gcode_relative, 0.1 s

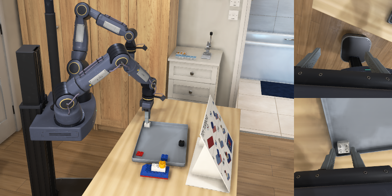R 479 -23 871, 0 0 -100, -23 -97 0, 37. L 375 235 1069, 0 0 -100, 0 -100 0, 110. Camera 413 -1752 1798, 3 91 -42, 100 -2 2

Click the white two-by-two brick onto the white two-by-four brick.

T1 G91 G1 X-0.3 Y-0.2 Z-3.6
